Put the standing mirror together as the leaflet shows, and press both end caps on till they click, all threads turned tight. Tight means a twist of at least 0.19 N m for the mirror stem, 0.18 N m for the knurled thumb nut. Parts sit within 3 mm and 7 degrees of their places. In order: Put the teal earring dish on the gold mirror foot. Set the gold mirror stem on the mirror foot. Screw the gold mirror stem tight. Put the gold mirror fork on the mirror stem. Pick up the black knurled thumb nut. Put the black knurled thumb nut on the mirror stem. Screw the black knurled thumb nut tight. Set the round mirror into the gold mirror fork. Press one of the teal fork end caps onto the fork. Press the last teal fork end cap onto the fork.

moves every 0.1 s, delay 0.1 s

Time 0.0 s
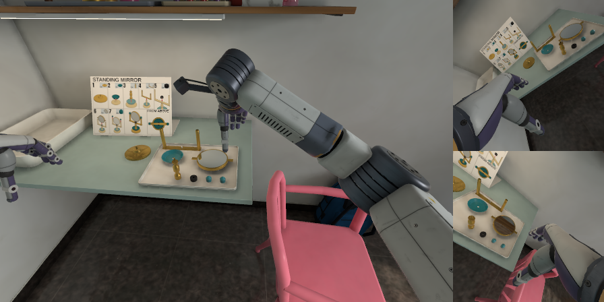C537 R501577373500600500508500600096t515488623i521606624m504606625r487607622l472604602e568563315 L393580334500600500492500400096t515512623i521394624m504394625r487393622l472396602e366582250 E505536

hold
B500503497
B500510488
B500520477
B500530465
B499540455
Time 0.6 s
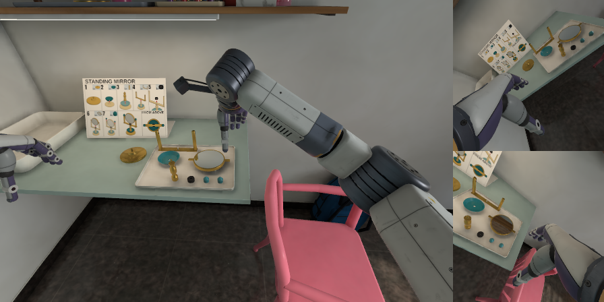C536 R501577373500600500508500600096t515488623i521606624m504606625r487607622l472604602e567563316 L392580334500600500492500400096t515512623i521394624m504394625r487393622l472396602e366582248 E505536

B497548446
B495555438
B492561432
B488564428
B484565427
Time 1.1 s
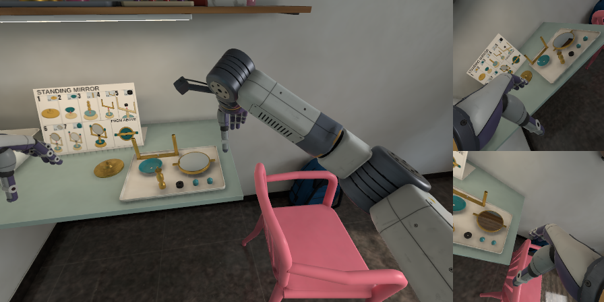C537 R501577373500600500508500600096t515488623i521606624m504606625r487607622l472604602e568563317 L393580334500600500492500400096t515512623i521394624m504394625r487393622l472396602e368582247 E505536

B480565425
B477562427
B476558430
B475551437
B475543444
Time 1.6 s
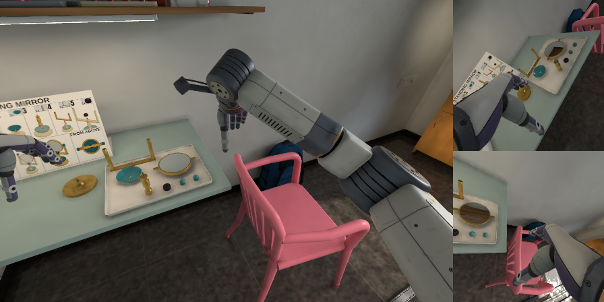C536 R501577373500600500508500600096t515488623i521606624m504606625r487607622l472604602e568563318 L393580334500600500492500400096t515512623i521394624m504394625r487393622l472396602e368582248 E505536

B478536451
B482527462
B486519473
B492511484
hold
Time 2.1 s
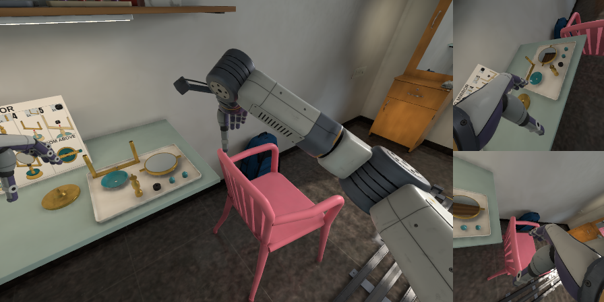C536 R501577373500600500508500600096t515488623i521606624m504606625r487607622l472604602e568563315 L393580334500600500492500400096t515512623i521394624m504394625r487393622l472396602e366582250 E505536

hold
hold
hold
hold
E501500
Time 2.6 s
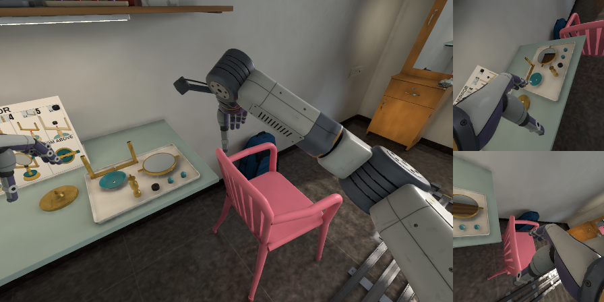C537 R501577373500600500508500600096t515488623i521606624m504606625r487607622l472604602e567563315 L393580334500600500492500400096t515512623i521394624m504394625r487393622l472396602e366582250 E505536

E514500
E542500
E574500
E597500
E601500
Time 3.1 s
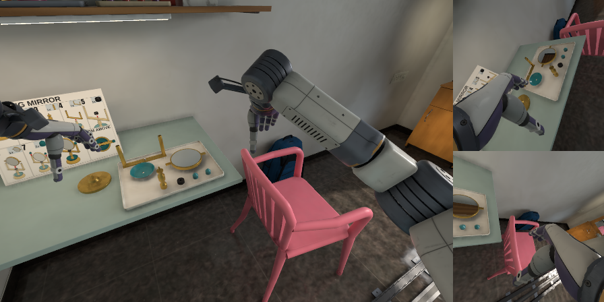C537 R529577371500600500527500596096t515488623i521606624m504606625r487607622l472604602e583563301 L415580353500600500473500404096t515512623i521394624m504394625r487393622l472396602e372582276 E516536

E582500
E550500
hold
hold
hold
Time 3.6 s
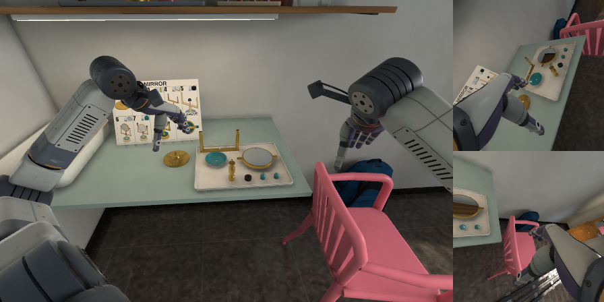C537 R575577354500600500557500582096t515488623i521606624m504606625r487607622l472604602e602563269 L462580376500600500443500418096t515512623i521394624m504394625r487393622l472396602e395582317 E536536

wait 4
Lr500504501
Li501500500m501500500r500524499l501512505
Li502500500m502500500r501557481l505543504
Li502500500r502558455l507562480
Lr502536452l505548456
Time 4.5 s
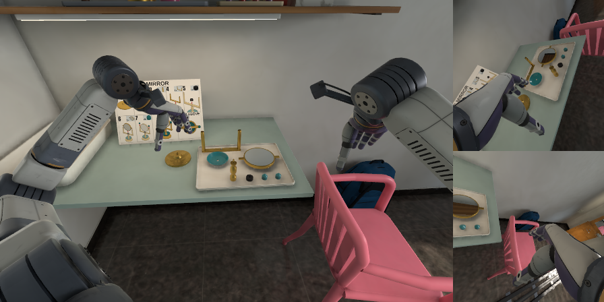C537 R575577353500600500558500582096t515488623i521606624m504606625r487607622l472604602e602563269 L462580376500600500442500418096t515512623i522395624m505394625r487425619l474414609e396582317 E536536

Ll502520459
Lr501501490l500501478
Ll500499492
R502500496 L502502503r501500498l500499497
R506498484500499500500e517494486 L506510510r500499495l501500498
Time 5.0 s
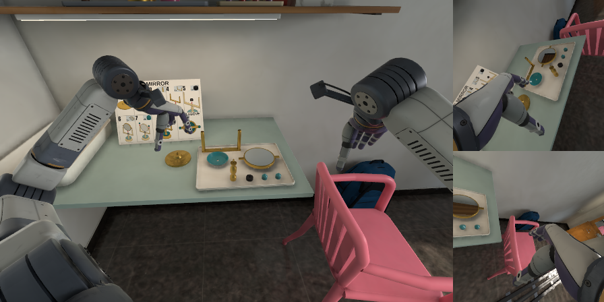C537 R575577353500600500558500582096t515488623i521606624m504606625r487607622l472604602e602563269 L462580376500600500442500418096t515512623i523394624m506394625r490460571l478461562e396582317 E536536

R513496469500498500500e531484474 L512519520
R519494453500497500500e540488462 L519530529
R523494443500497500500e540498456 L522536536e503482511
R523493441500497501500e536503454 L521537539e511493515
R522493443499497501500e534494451 L520536538e523514519
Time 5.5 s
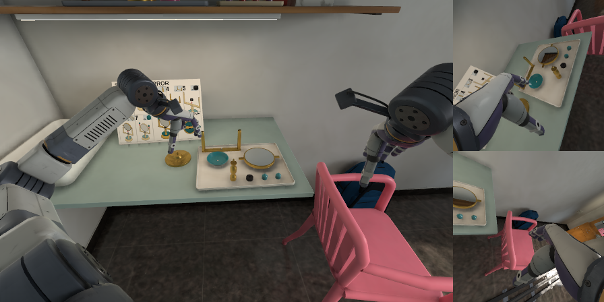C537 R582575336501600501555499583096t515488623i521606624m504606625r487607622l472604602e617560256 L469591387500600499442499419096t515512623i523394624m506394625r490459566l479461560e396576320 E536536

R522494441499497500500e532492446 L523538539
R524493439499496500500e528495442 L525540540
R525493438499496500500 L526540541
R525492436499496501500 L526541542
R524493437499496500500 L525540541
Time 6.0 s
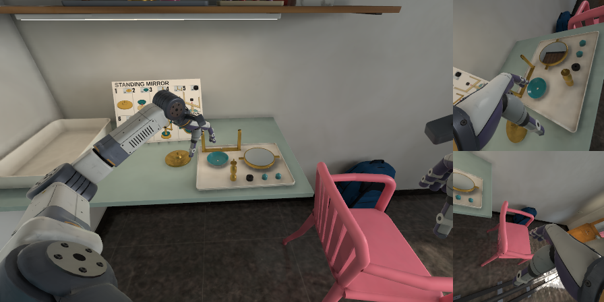C537 R594572307500600501550499587096t515488623i521606624m504606625r487607622l472604602e632559228 L479610407500600499442499418096t515512623i523394624m506394625r490459566l479461560e412588330 E536536

R524492437499497500500 L524539539
R525492438499497500500 L520532532
R524493438499496501500 L515524524
R520494448 L509512513
R514495461500498500500 L504505505
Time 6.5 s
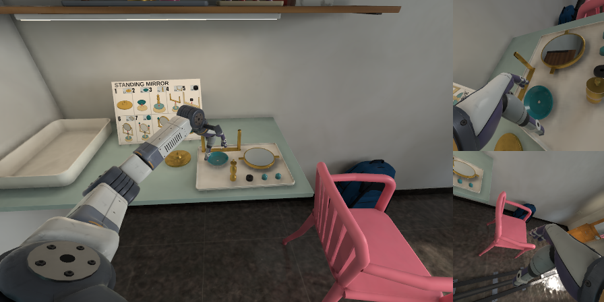C537 R606568276500600500545500589096t515488623i521606624m504606625r487607622l472604602e636560192 L489627424500600499442499418096t515512623i523394624m506394625r490459566l479461560e432595337 E536536

R508497479
hold
hold
hold
hold
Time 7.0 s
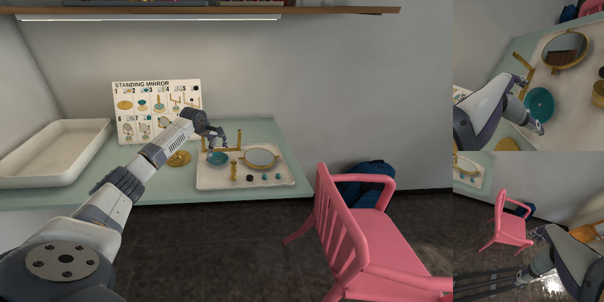C537 R611567266500600500543500590096t515488623i521606624m504606625r487607622l472604602e633559178 L490629425500600500442500418096t515512623i523394624m506394625r490459566l479461560e434595338 E536536

hold
L500507499500499500500
L500515499
L500518499
L500516500
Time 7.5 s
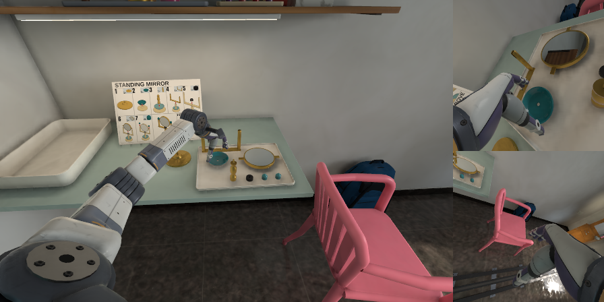C537 R611567266500600500543500590096t515488623i521606624m504606625r487607622l472604602e633559178 L490631425500600500443500418096t515512623i523394624m506394625r490459566l479461560e433596337 E536536

L500512500
L500510500
L500506500
hold
hold
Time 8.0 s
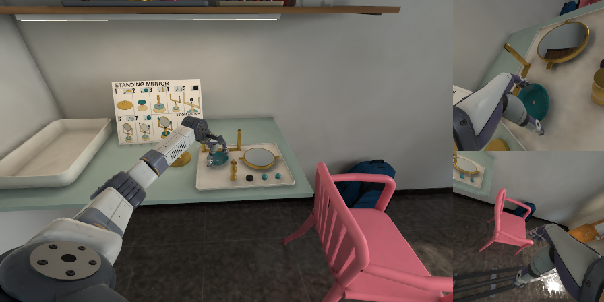C537 R611567266500600500543500590096t515488623i521606624m504606625r487607622l472604602e633559178 L490637425500600500443500418096t515512623i523394624m506394625r490459566l479461560e434598336 E536536

hold
Lt500495501i500508501m500505500
hold
Lt500495501i500507500m500505500
Li501500500m500505500
Lm500505500
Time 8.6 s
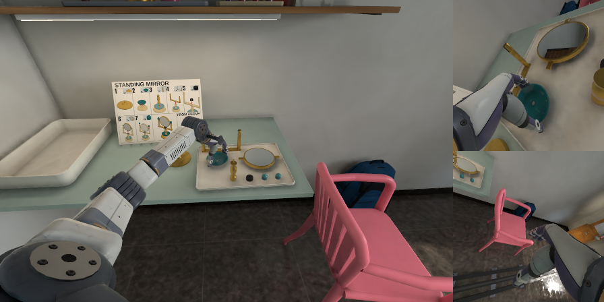C537 R611567266500600500543500590096t515488623i521606624m504606625r487607622l472604602e633559178 L490637425500600500443500418093t515508624i523402625m506399625r490459566l479461560e434599336 E536536

Lm500505500
Li500502500m501500500
Lt500491502i499505501m500502500r500500499l500500499
Lt500484502i499508501m500506500r500500497l500500498
Lt500479503i499510502m500509500l501500497
Lt500481502m500509500r500500497
Lt500481502i500511502m500509500r500500497l501499497
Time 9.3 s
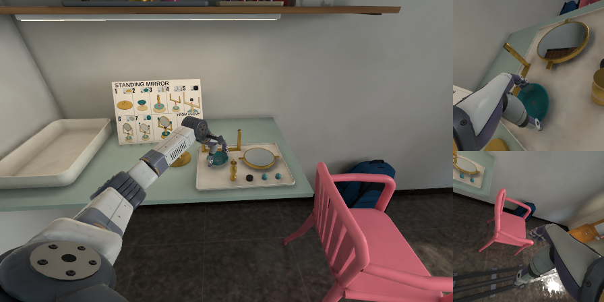C537 R611567266500600500543500590096t515488623i521606624m504606625r487607622l472604602e633559178 L490637425500600500443500418088t515505625i524401625m506403625r490460563l479461557e434599336 E536536

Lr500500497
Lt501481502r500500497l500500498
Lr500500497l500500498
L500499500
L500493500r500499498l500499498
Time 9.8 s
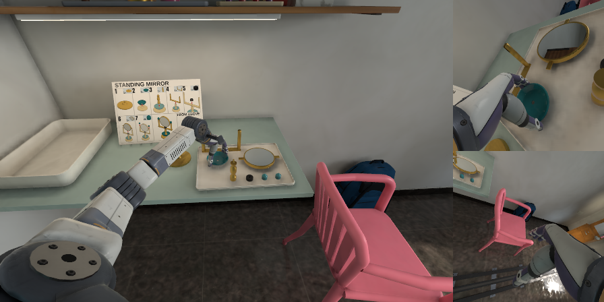C537 R611567266500600500543500590096t515488623i521606624m504606625r487607622l472604602e633559178 L490637425500600500443500418088t515505625i524401625m506403625r490460559l479460553e434598336 E536536

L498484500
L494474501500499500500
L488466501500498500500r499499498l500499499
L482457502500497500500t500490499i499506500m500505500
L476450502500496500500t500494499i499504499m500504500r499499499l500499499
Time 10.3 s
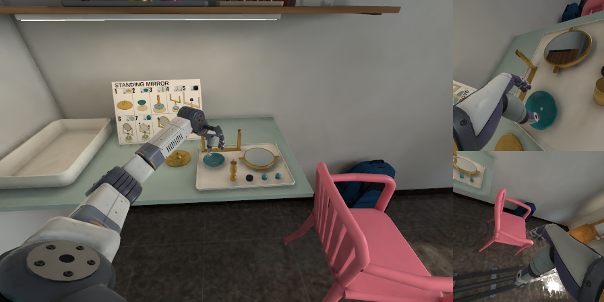C537 R611567266500600500543500590096t515488623i521606624m504606625r487607622l472604602e633559178 L488628425500600500444500417062t516488627i524412627m506411625r490459557l479459552e432595337 E536536

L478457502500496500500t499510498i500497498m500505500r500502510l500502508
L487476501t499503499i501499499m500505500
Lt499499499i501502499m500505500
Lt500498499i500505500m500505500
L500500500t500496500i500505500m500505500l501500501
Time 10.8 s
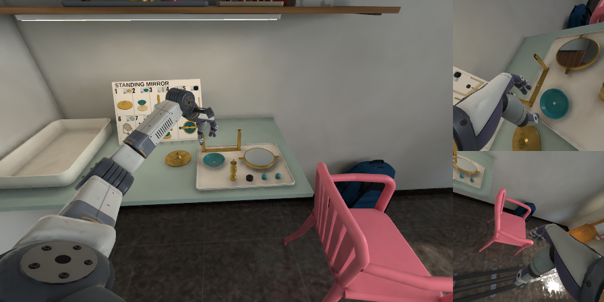C537 R611567266500600500543500590096t515488623i521606624m504606625r487607622l472604602e633559178 L480612426500600500448500415055t515487625i524415625m506419625r490460566l478461559e428589339 E536536

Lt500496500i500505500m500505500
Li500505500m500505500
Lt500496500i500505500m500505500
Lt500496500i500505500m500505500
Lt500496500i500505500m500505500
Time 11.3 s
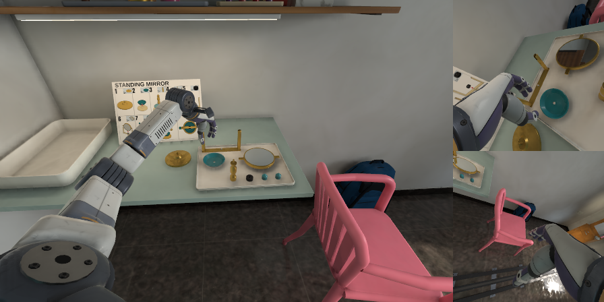C537 R611567266500600500543500590096t515488623i521606624m504606625r487607622l472604602e633559178 L480612426500600500448500415042t515482625i524423625m506427625r490460566l479461560e428589338 E536536

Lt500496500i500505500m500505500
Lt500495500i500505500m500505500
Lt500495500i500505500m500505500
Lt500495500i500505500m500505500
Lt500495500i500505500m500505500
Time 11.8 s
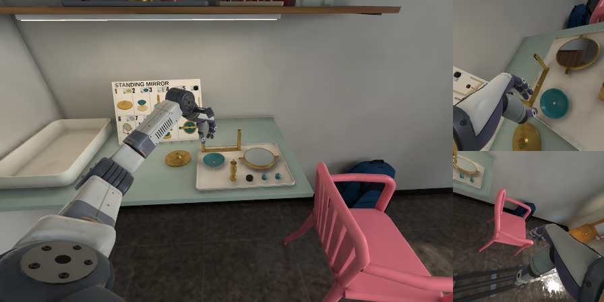C537 R611567266500600500543500590096t515488623i521606624m504606625r487607622l472604602e633559178 L480612426500600500448500415028t515476625i524430625m506435625r490460566l479461560e428589338 E536536

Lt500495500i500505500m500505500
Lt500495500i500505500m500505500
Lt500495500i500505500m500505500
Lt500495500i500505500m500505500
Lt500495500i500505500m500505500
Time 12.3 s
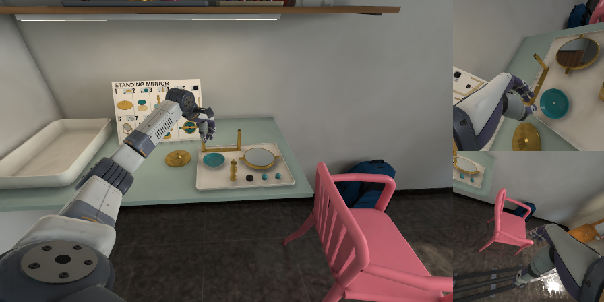C537 R611567266500600500543500590096t515488623i521606624m504606625r487607622l472604602e633559178 L480612426500600500448500415011t515467625i524439625m506443625r490460566l479461560e428589338 E536536

Lt500494500i500505500m500505500
Lt500494500i500505500m500504500
L501502500500499500500t500505500i500495500m500490500
L504509499500494500500t500519500i499486500m500477501
L507519497500488500500t500529500i501472500m500473500
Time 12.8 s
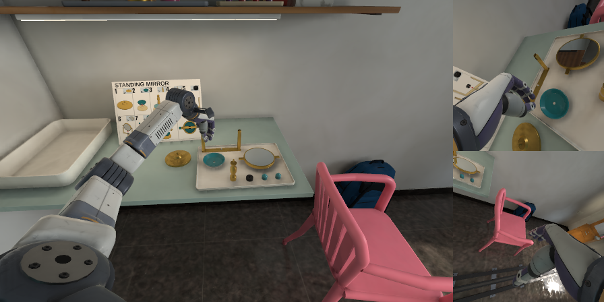C537 R611567266500600500543500590096t515488623i521606624m504606625r487607622l472604602e633559178 L480613426500600500449500414007t515464625i524441625m506443626r490460566l479461560e428589338 E536536

L512529494500481500500t500536499i500470501m500465499
L514534493500478500500t500533498i500465498m500470500
L513531494500480500500m500476499
L509524496500484500500t500511498
L505513498
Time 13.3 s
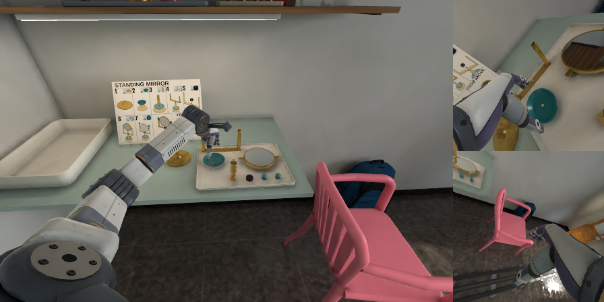C537 R611567266500600500543500590096t515488623i521606624m504606625r487607622l472604602e633559178 L486626423500600500478500402096t515510624i524395624m506396626r490460566l479461560e430596336 E536536

L502505499500497500500
hold
hold
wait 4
L499507500
L499515500
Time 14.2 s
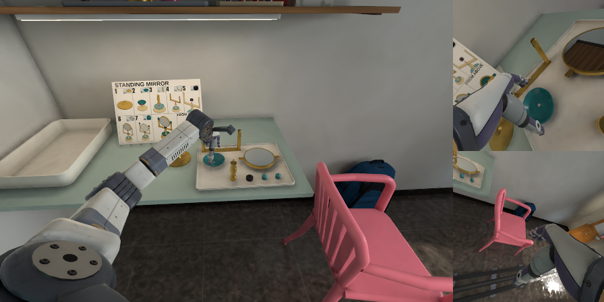C537 R611567266500600500543500590096t515488623i521606624m504606625r487607622l472604602e633559178 L487629423500600500483500402096t515512623i524394624m506394625r490460566l479461560e432598336 E536536

L499518499500500501500
L500516500
L500512500
L500510500
L500506500
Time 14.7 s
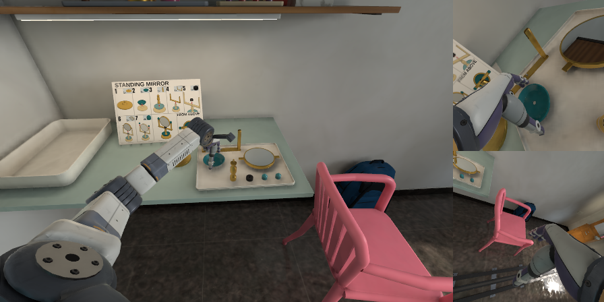C537 R611567266500600500543500590096t515488623i521606624m504606625r487607622l472604602e633559178 L486636423499600500483500402096t515512623i524394624m506394625r490460566l479461560e432601334 E536536

hold
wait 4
Lt500498501i500502501m500502500
Lt500490501i500509501m500505500
Lt500491501m500505500
Lt500494501m500505500
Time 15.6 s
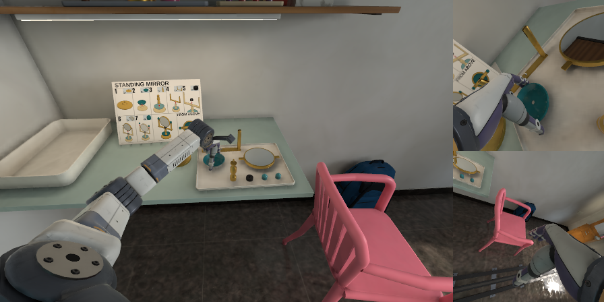C537 R611567266500600500543500590096t515488623i521606624m504606625r487607622l472604602e633559178 L487637423499600500483500402096t515510624i524398625m506396625r490460566l479461560e432601334 E536536

Lt500500501i500499500m500505500
Li500499501m500505500
Lm500505500
Lt500496501i500505501m500502500
Lt500489503i500509501m500504501r500499498l500500498
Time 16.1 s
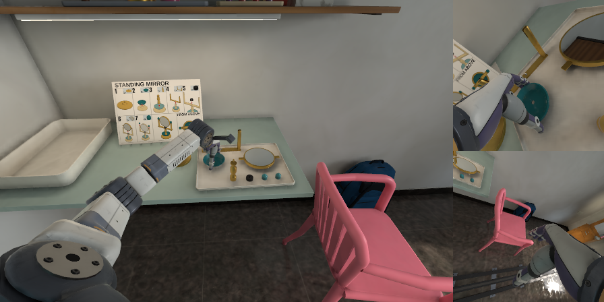C537 R611567266500600500543500590096t515488623i521606624m504606625r487607622l472604602e633559178 L486637423499600500483500402093t515509624i524399625m506403625r490460566l479461560e432601334 E536536

Lt500482503i499510501m500506500r500500497
Lt500481503m500507500r500500497l501500497
Lt501481503i499509501m500507500r500500497
Lr500500497l501499497
Li500510502r500500497
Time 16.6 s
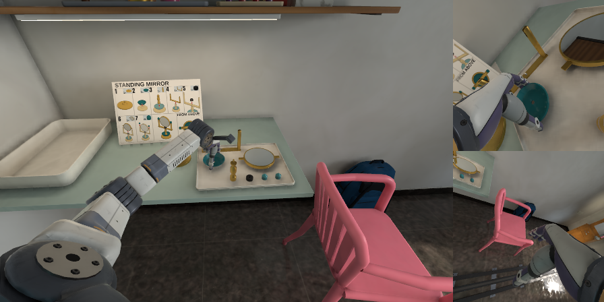C537 R611567266500600500543500590096t515488623i521606624m504606625r487607622l472604602e633559178 L487637423499600500483500402087t515506625i524402625m506405625r490460563l479461557e432601334 E536536

Lr500500497l500500498
Lr500499497l500500498
L500499500
L500492500
L499482500r500499498l500499498
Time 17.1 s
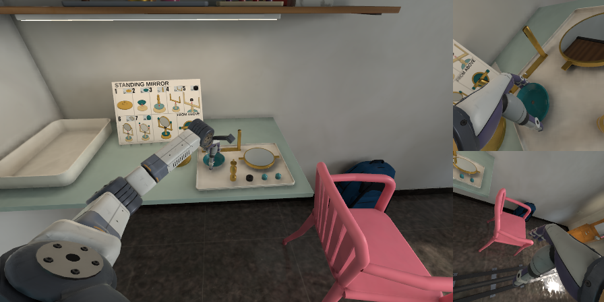C537 R611567266500600500543500590096t515488623i521606624m504606625r487607622l472604602e633559178 L487637423499600500483500402087t515506625i524402625m506405625r490459559l479460553e432601334 E536536

L497470500
L495460501
L492449502r499499499l500499499
L488443502
L481447503
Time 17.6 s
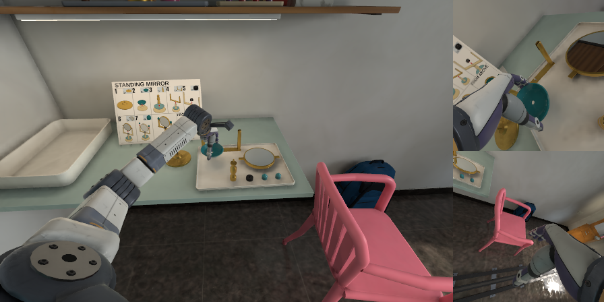C537 R611567266500600500543500590096t515488623i521606624m504606625r487607622l472604602e633559178 L485622423499600500483500401087t515506625i524402626m506405625r490458557l478459551e431596337 E536536

L471458505
L457476507
L447492509
L445510509
L450522509e472496486
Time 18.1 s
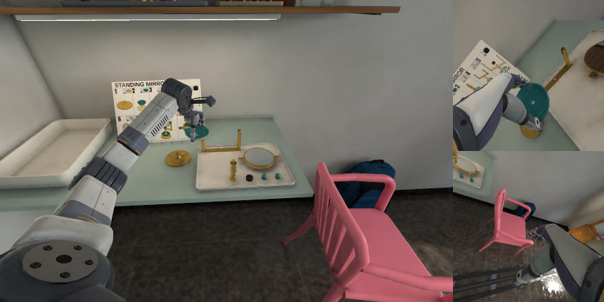C537 R611567266500600500543500590096t515488623i521606624m504606625r487607622l472604602e633559178 L468604426499600500483500401087t515506625i524402626m506405625r490458556l478458551e423587337 E536536

L458537508
L466544506
L476540504
L483529503
L491515501
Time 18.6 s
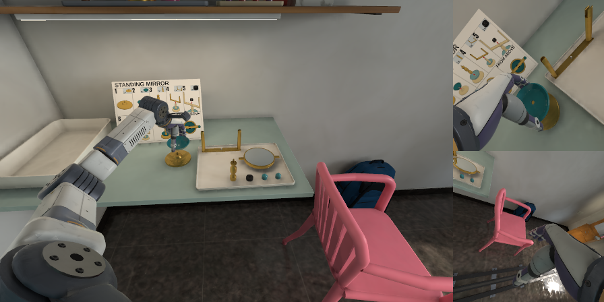C537 R611567266500600500543500590096t515488623i521606624m504606625r487607622l472604602e633559178 L448621429499600500483500402087t515506625i524402626m506405625r490458556l478458551e413588330 E536536

L497506500
Lt501484502i499511501r500499500
hold
hold
L500502500
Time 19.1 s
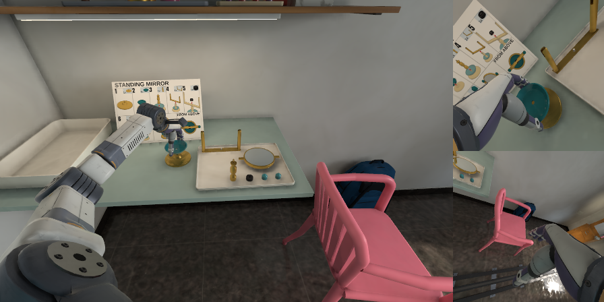C537 R611567266500600500543500590096t515488623i521606624m504606625r487607622l472604602e633559178 L446625429499600500483500402087t515506625i524403625m506406625r490457556l478458551e412589329 E536536

L500507501
L500510501
L500510501
L500506500
L500503500
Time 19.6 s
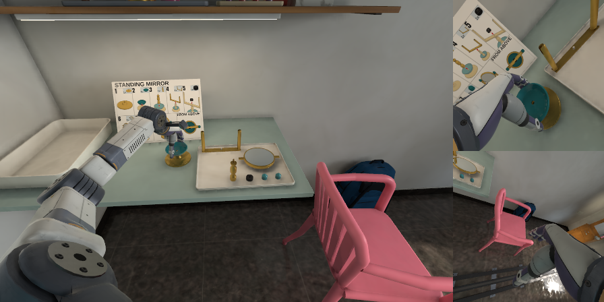C537 R611567266500600500543500590096t515488623i521606624m504606625r487607622l472604602e633559178 L446628430499600500483500402087t515506625i524403625m506406626r490457556l478458551e413591329 E536536

hold
hold
L500503500
L500506500
L500508500
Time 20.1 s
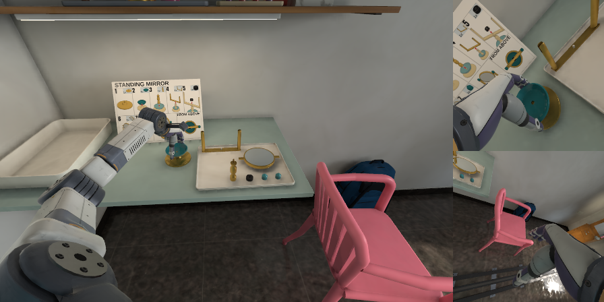C537 R611567266500600500543500590096t515488623i521606624m504606625r487607622l472604602e633559178 L446630430499600500483500402087t515506625i524403625m506406626r490457556l478458551e413591329 E536536

L500508500
hold
hold
L500500500
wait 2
Lt501491502i499505501m500503500
Lt500499500i500501500m500501500
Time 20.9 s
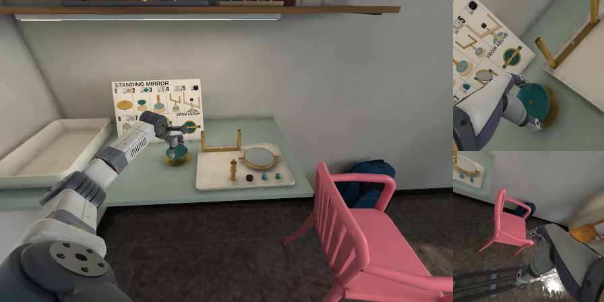C537 R611567266500600500543500590096t515488623i521606624m504606625r487607622l472604602e633559178 L446632430499600500483500402087t515506625i524403625m506406626r490457556l478458551e413592329 E536536

Lt500502500i500498500m500498500
Lt500503499i500496500m500495500
Lt500503499i500492499m500487500r500501502l500501501
Lt500503499m500490500r500502504l501502505
Lr500501503l500501504
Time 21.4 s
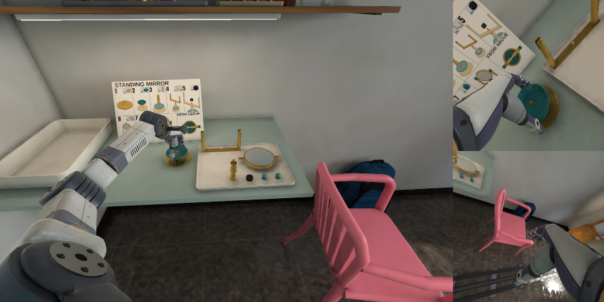C537 R611567266500600500543500590096t515488623i521606624m504606625r487607622l472604602e633559178 L446632430499600500483500402096t515510624i524397625m506399626r490457557l478459551e413592329 E536536

Lt500501500r500501506l501502504
Ll501501504
Lr500501505l501501504
Lr500500502
Lr500500502
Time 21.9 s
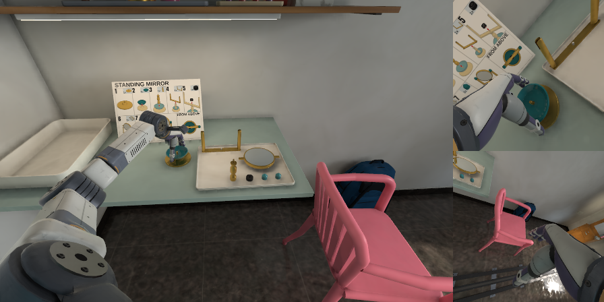C537 R611567266500600500543500590096t515488623i521606624m504606625r487607622l472604602e633559178 L446632430499600500483500402096t515512623i524394624m506394626r490460564l479461558e413592329 E536536

L500496500r500500501
L500487500
L500480500
L500478500
L500483500
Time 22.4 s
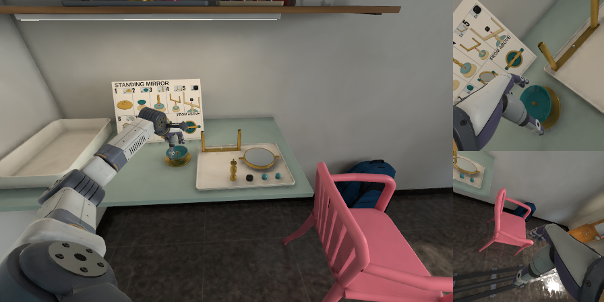C537 R611567266500600500543500590096t515488623i521606624m504606625r487607622l472604602e633559178 L446628430499600500483500401096t515512623i524394624m506394626r490460566l479461559e413591329 E536536

L500491500
hold
L500500500
hold
L502500499500499500500t500495501i500508501m500506499
L511498494500496500500t500488501i500516501m500512499
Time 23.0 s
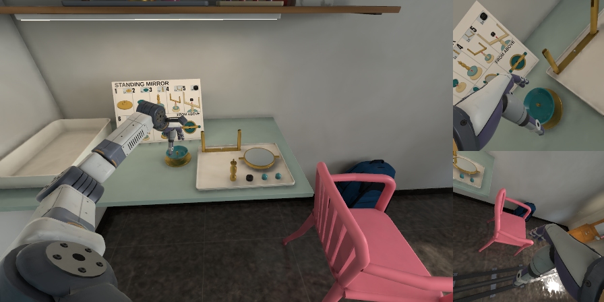C537 R611567266500600500543500590096t515488623i521606624m504606625r487607622l472604602e633559178 L446623430499600500483500402096t515512623i524394624m506394626r490460566l479461559e413589330 E536536

L522496488500492500500t500488501i500514501m500512500
L536493480500487500500t500488500i500512500m500513500
L545491475500483500500t500488500i500512500m500513500
L550489473500481500500t500488500i500511500m500512500
L552490472500480500500t500488500i500505500m500511500
